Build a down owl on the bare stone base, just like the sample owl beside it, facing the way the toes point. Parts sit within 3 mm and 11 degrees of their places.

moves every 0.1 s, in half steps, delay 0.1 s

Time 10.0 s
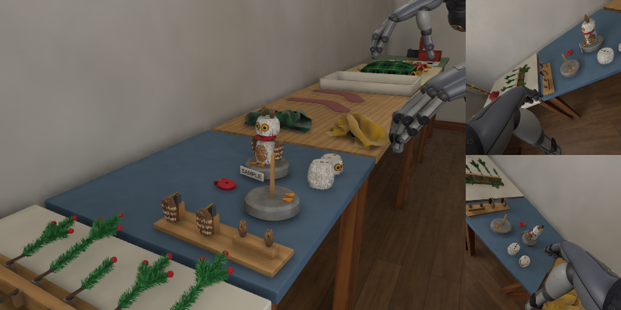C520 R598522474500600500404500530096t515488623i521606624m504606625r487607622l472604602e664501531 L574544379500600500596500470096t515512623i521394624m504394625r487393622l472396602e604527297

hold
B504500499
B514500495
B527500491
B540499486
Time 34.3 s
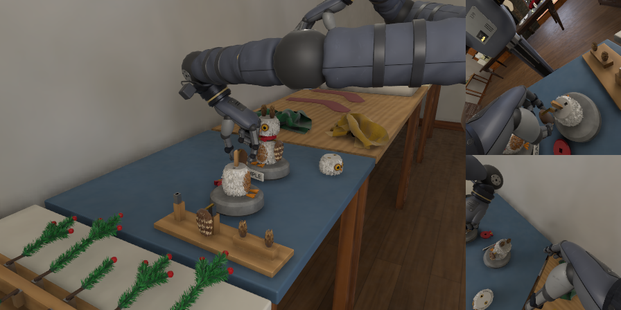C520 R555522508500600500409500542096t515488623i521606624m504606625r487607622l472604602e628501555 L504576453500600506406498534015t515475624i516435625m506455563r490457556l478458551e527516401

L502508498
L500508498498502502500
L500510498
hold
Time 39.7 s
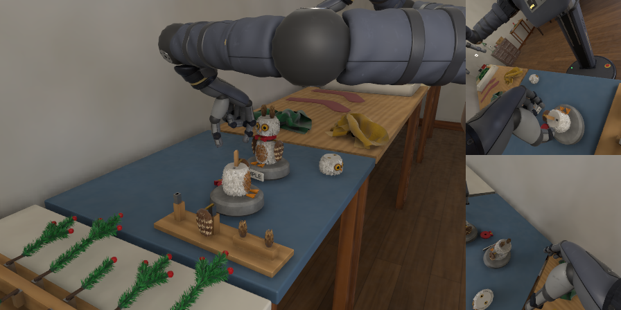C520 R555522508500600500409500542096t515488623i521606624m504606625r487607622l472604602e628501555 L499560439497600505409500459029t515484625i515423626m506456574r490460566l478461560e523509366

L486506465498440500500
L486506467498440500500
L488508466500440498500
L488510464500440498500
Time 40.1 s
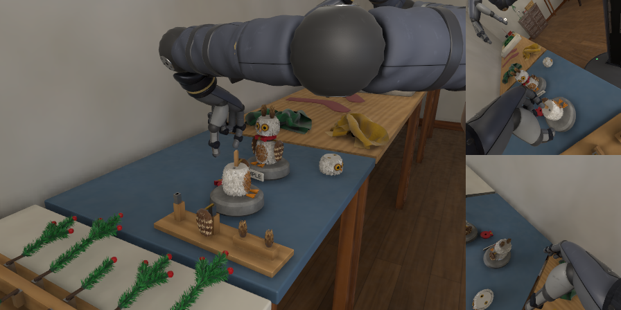C520 R555522508500600500409500542096t515488623i521606624m504606625r487607622l472604602e628501555 L495562430496600502441499419029t515484625i515423626m506456574r490460566l478461560e527509350

L486510465500440498500e527494439
L486508465500440498500e528488445
L486508467500440500500e530488447
L486508467500440500500
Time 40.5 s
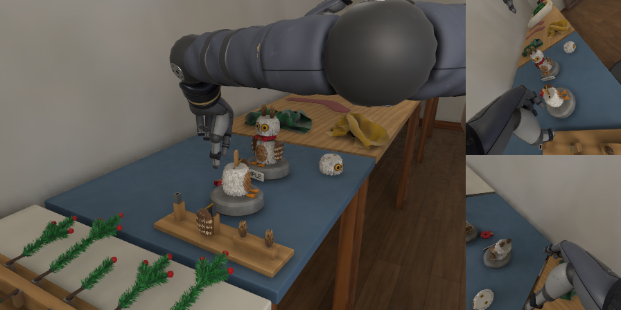C520 R555522508500600500409500542096t515488623i521606624m504606625r487607622l472604602e628501555 L493564424497600500477500403029t515484625i515423626m506456574r490460566l478461560e533508336

L486508465500440498500
L486510465502440498500
L486512465502440498500
L486516465500440498500
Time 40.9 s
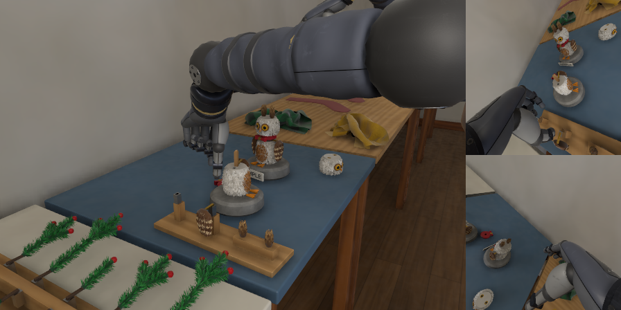C520 R555522508500600500409500542096t515488623i521606624m504606625r487607622l472604602e628501555 L490566416498600499522500402029t515484625i515423626m506456574r490460566l478461560e539506327

L486518467500440498500
L487524469500440500500e513498483
L489532468502444500500e508500492
L491536476502458500500
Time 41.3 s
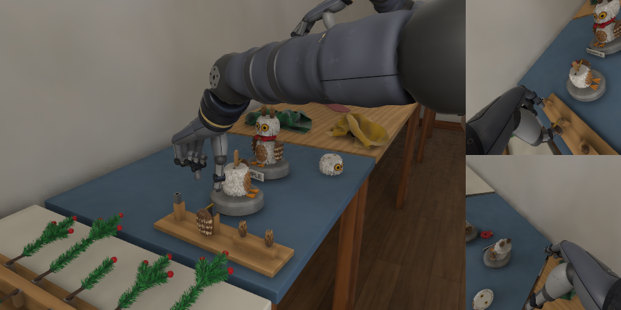C520 R555522508500600500409500542096t515488623i521606624m504606625r487607622l472604602e628500555 L487569408500600499562500422029t515484625i515423626m506456574r490460566l478461560e543506322

L493538484500474500500
L498524494500488500500
L500508498500496500500
hold
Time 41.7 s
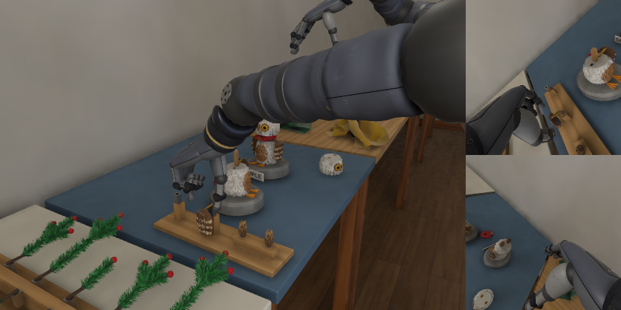C520 R555522508500600500409500542096t515488623i521606624m504606625r487607622l472604602e628501555 L485577404500600500581500441029t515484625i515423626m506456574r490460566l478461560e543508321

hold
L500512500
L498526500
L500536500
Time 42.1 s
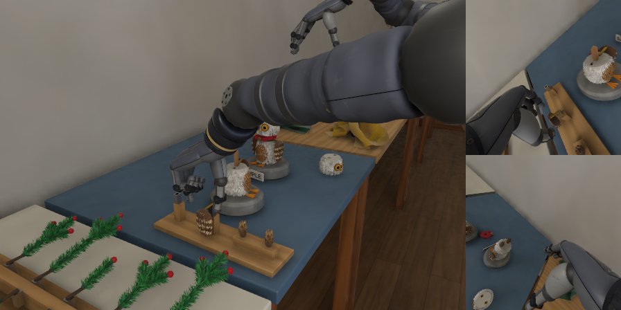C520 R555522508500600500409500542096t515488623i521606624m504606625r487607622l472604602e628501555 L485579404500600500581500442029t515484625i515423626m506456574r490460566l478461560e543508321

L500536500
L500530500
L500522500
L502512500
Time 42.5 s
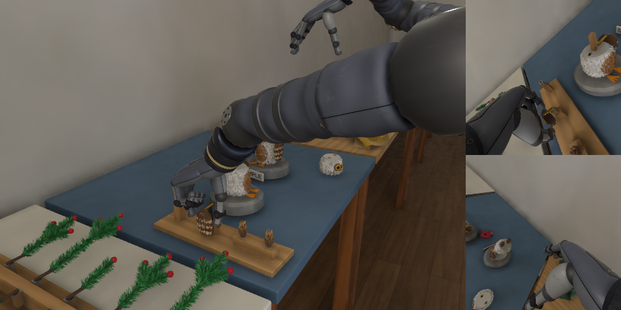C520 R555522508500600500409500542096t515488623i521606624m504606625r487607622l472604602e628501555 L485586404500600500581500442029t515484625i515423626m506456574r490460566l478461560e541510323

hold
L500500500
Lt500494500i500505500
hold
Lt500494500i500506500
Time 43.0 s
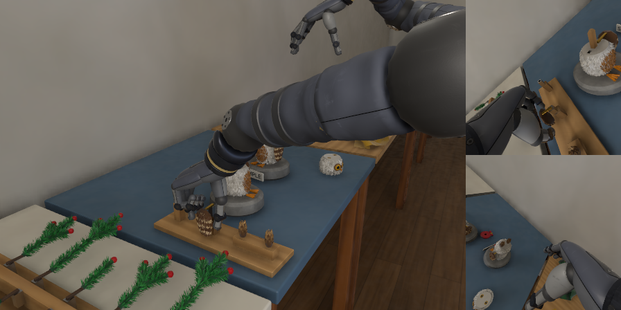C520 R555522508500600500409500542096t515488623i521606624m504606625r487607622l472604602e628501555 L485587404500600500581500442027t515482625i515424626m506456574r490460566l478461560e541511323

Lt500494500i500506500
Lt500495500i500506500
Lt500498499i500502499
Lt500494498i501506498m500500499r500500499l501500499
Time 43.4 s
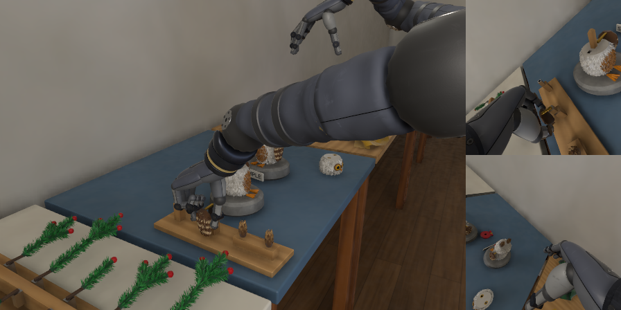C520 R555522508500600500409500542096t515488623i521606624m504606625r487607622l472604602e628501555 L485587404500600500581500442019t515477625i515429626m506456574r490460566l478461560e541511323

Lt500490497i501510497m500500497r500500497l501500497
Lt501488497i502511497
Li501511498m500500497r500500497l501500497
Lt501490498m500500497r500500497l501500497
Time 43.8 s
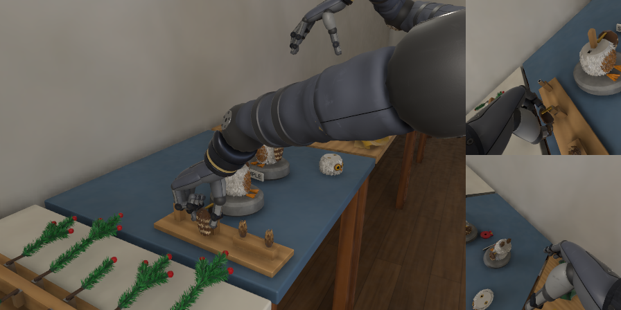C520 R555522508500600500409500542096t515488623i521606624m504606625r487607622l472604602e628501555 L485587404500600500581500442016t515475624i515431625m507456571r490460563l479461557e541511323

Lm500500497
Lm500500497r500500497l500500498
L500498500
L500492500m500500497r500499497l500500498
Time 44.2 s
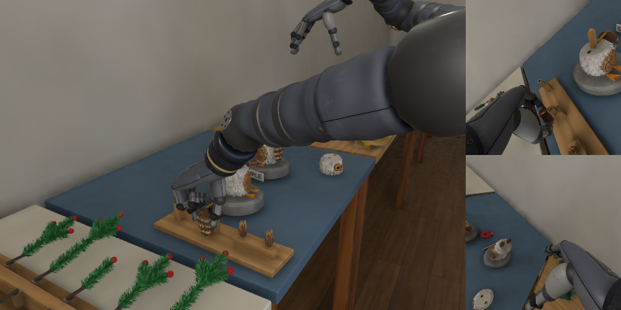C520 R555522508500600500409500542096t515488623i521606624m504606625r487607622l472604602e628501555 L485587404500600500581500442015t515474624i515432625m507456568r490460561l479461555e541511323

L500482500
L500476500t501489498i501510498m500500497l500499498
L500474500
L500482500m500499498r500499499l500499499
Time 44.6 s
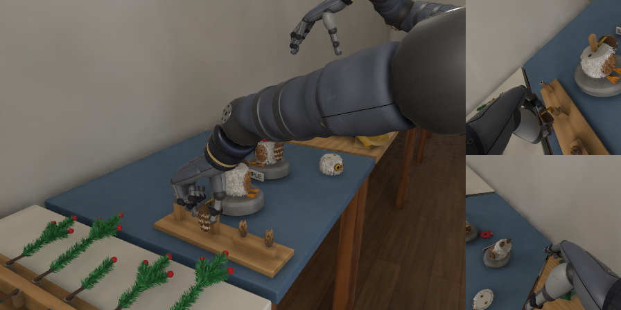C520 R555522508500600500409500542096t515488623i521606624m504606625r487607622l472604602e628501555 L485585404500600500581500442014t515474624i515433625m507456565r490460558l479461553e542510322

hold
hold
Lr499499499l500499499
L500498500
L502482502
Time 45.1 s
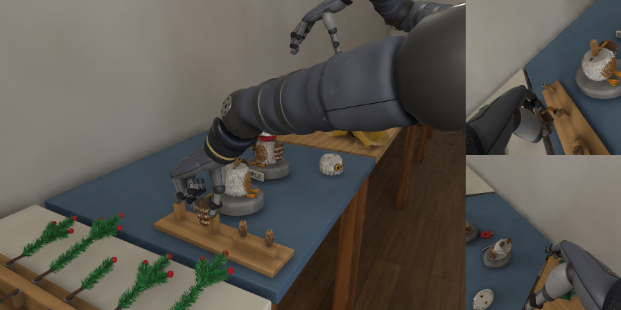C520 R555522508500600500409500542096t515488623i521606624m504606625r487607622l472604602e628501555 L485582404500600500581500442014t515473624i515433625m507455563r490458556l478459551e542509322

L504462506500498500500
L509446524498494500500e494476508
L518442543498490500500
L525456567498484500500
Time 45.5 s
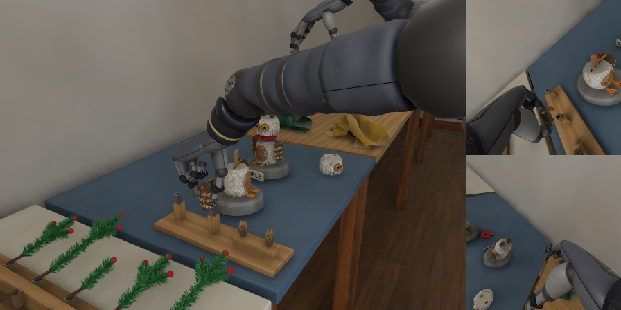C520 R555522508500600500409500542096t515488623i521606624m504606625r487607622l472604602e628501555 L486573407500600500583500444014t515473624i515433625m507455563r490458556l478458551e542507322

L532478583498480500500
L536496588498478500500
L534506587498478500500e454488584
L529514569498484500500e463494576
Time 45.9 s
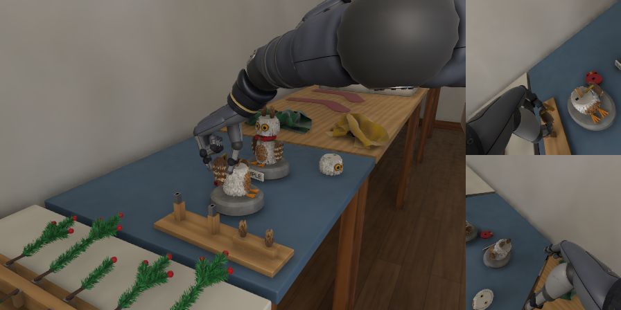C520 R555522508500600500409500542096t515488623i521606624m504606625r487607622l472604602e628501555 L493569425500600498590500457014t515473624i515433625m507455563r490458556l478458551e534504335

L520522549498488500500
L513530529
L505528516
L502516504
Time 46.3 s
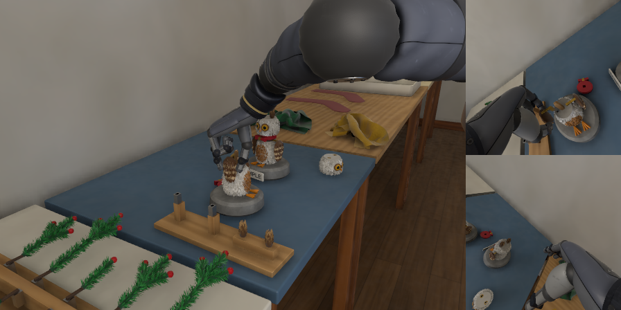C520 R555522508500600500409500542096t515488623i521606624m504606625r487607622l472604602e628500555 L497573434500600497593499464014t515473624i515433625m507455563r490458556l478458551e528504348

hold
L502500500
L500500500
hold
L500506500500500498500
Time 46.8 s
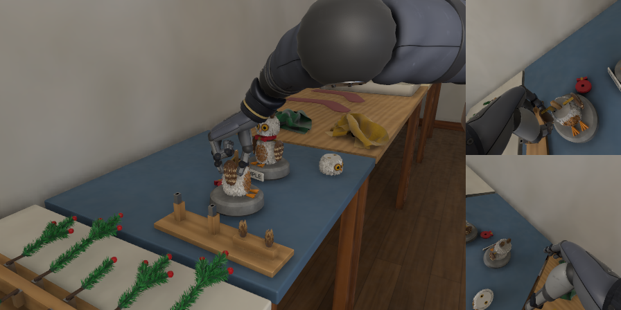C520 R555522508500600500409500542096t515488623i521606624m504606625r487607622l472604602e628500555 L498575435500600497593499464014t515473624i515433625m507455563r490458556l478458551e527506349

L500512500
L500512500
L500510500
hold
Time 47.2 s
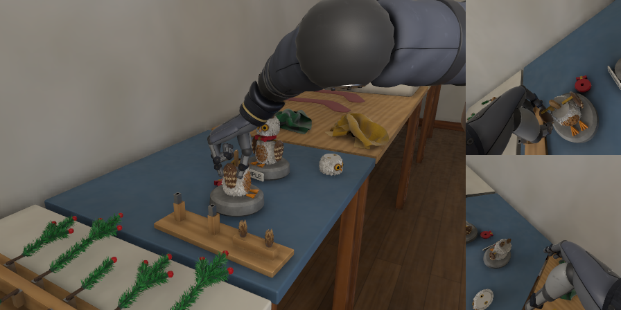C520 R555522508500600500409500542096t515488623i521606624m504606625r487607622l472604602e628500555 L497577435501600497593498464014t515473624i515433625m507455563r490458556l478458551e527507349

hold
hold
L500504500
L500508500
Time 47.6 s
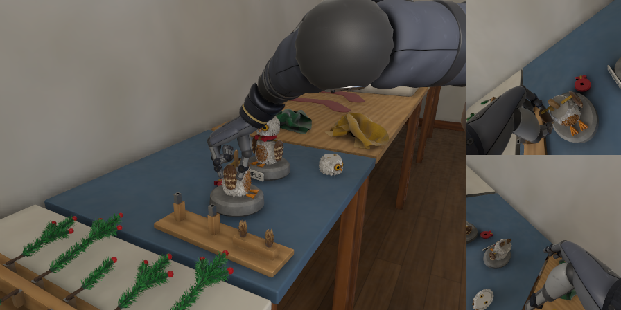C520 R555522508500600500409500542096t515488623i521606624m504606625r487607622l472604602e628500555 L497578435501600497593498464014t515473624i515433625m507455563r490458556l478458551e527507349

L502510500500498502500
L502510500
L502510500
L500508500502498500500
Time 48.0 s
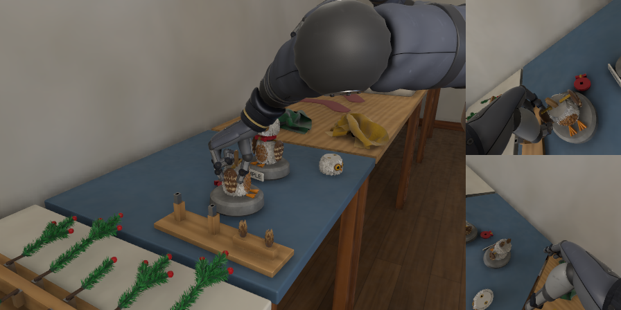C520 R555522508500600500409500542096t515488623i521606624m504606625r487607622l472604602e628500555 L498580435500600497594499465014t515473624i515433625m507455563r490458556l478458551e527508349

hold
hold
L500500500
hold
Lt500493498i501508498r500499500
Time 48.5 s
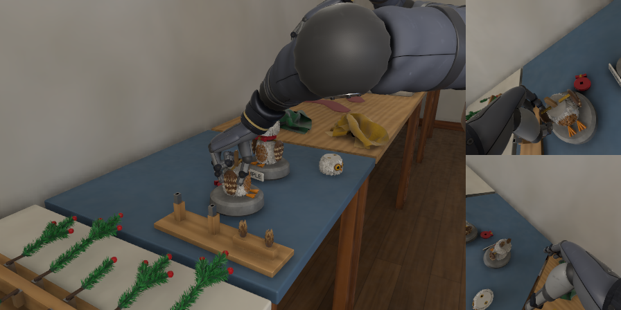C520 R555522508500600500409500542096t515488623i521606624m504606625r487607622l472604602e628500555 L497581435500600498594499466014t515473624i515433625m507455563r490458556l478458551e527509349

Lt500498500i500503500
Lt500501500i500499500r500501500
Lt500502500i500498500r500501500
Lt500503500i500497500
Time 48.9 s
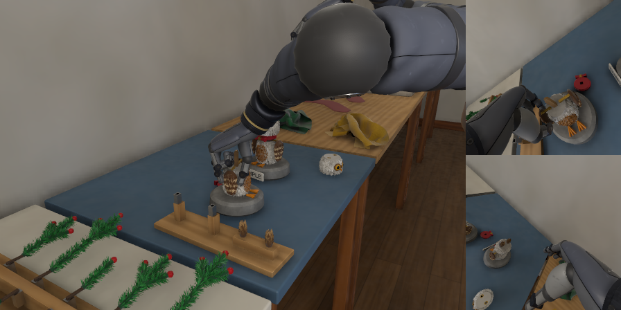C520 R555522508500600500409500542096t515488623i521606624m504606625r487607622l472604602e628500555 L497581435500600498594499466016t515475624i514431625m507455563r490458556l478458551e527509349

Lt500504500i500496500
Lt500506500i500495500m500501505r500501502l501502502
Lm500501506r500501506l501502505
Lm500500506r500501505
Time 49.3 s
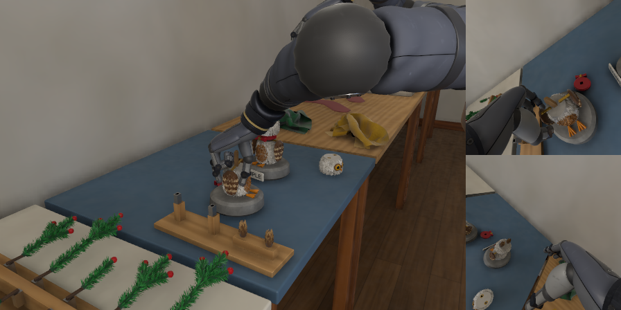C520 R555522508500600500409500542096t515488623i521606624m504606625r487607622l472604602e628500555 L497581435500600498594499466023t515480624i514426625m507456565r490459557l478460552e527509349

Lm500500506
Lm500500505r500499504l500499503
Ll500500503
Lm500500502
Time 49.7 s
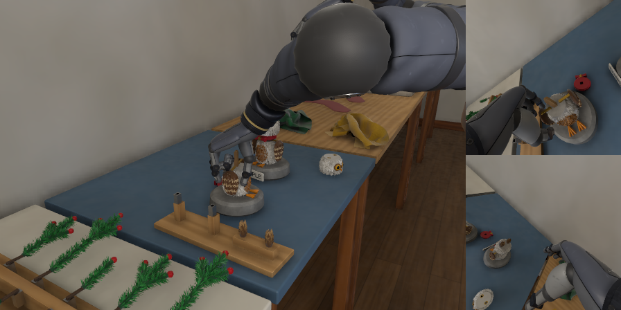C520 R555522508500600500409500542096t515488623i521606624m504606625r487607622l472604602e628500555 L497581435500600498594499466026t515482624i515425625m507456573r490459563l478460557e527509349

Lr500500502
Lr500501501l501500501
L500496500r500501501
L500478500
L500456502e502474498
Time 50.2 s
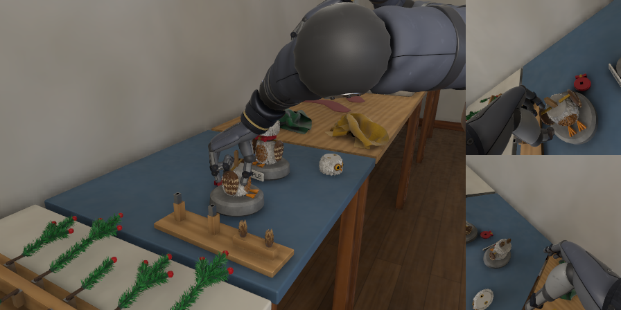C520 R555522508500600500409500542096t515488623i521606624m504606625r487607622l472604602e628500555 L498581435500600498594499466026t515482624i515425625m507456574r490459566l479461559e527509349

L500432506500498502500e502462502
L501420514500494500500t500504500i500496500
L496430544500482500500t500510500i500490500
L491452574500468500500
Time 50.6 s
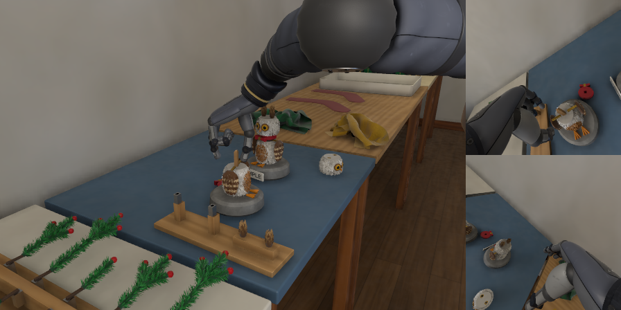C520 R555522508500600500409500542096t515488623i521606624m504606625r487607622l472604602e628501555 L498568436500600498595500468027t515482624i515424625m507456574r490460566l479461559e527502350

L490492595502460500500e480490625
L490528599502458500500
L492556588502462500500
L495576572502468500500
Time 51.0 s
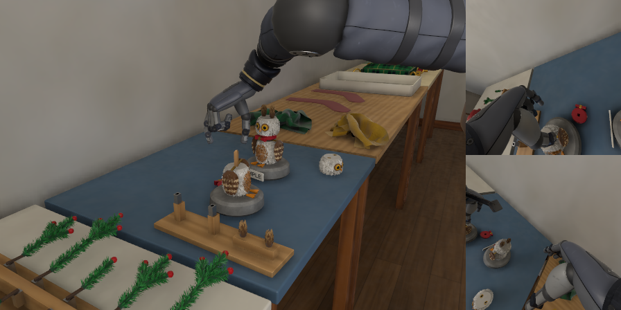C520 R555522508500600500409500542096t515488623i521606624m504606625r487607622l472604602e628501555 L496565455500600499600500494040t514491624i514415625m507456574r490460566l479461559e523500374

L496590548502476502500
L497592530500486502500e509554556
L499576514500494502500e507538532
L500554504
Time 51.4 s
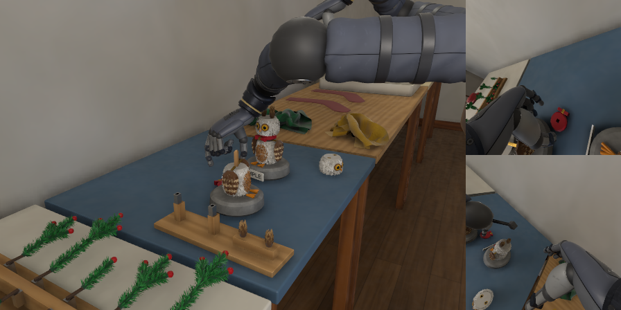C520 R555522508500600500409500542096t515488623i521606624m504606625r487607622l472604602e628501555 L495583467501600500599500513041t515491624i515415625m507456574r490460566l479461559e525512392

L500528500
hold
L500500500
hold
L500502500
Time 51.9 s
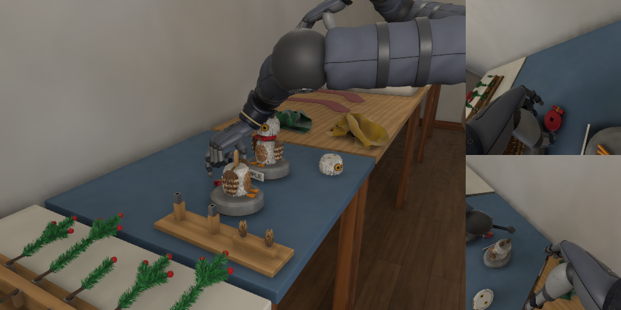C520 R555522508500600500409500542096t515488623i521606624m504606625r487607622l472604602e628500555 L494591467500600500599500514041t515491624i515415625m507456574r490460566l479461559e525516394

L500516500
L500532500
L500536500
L500532500
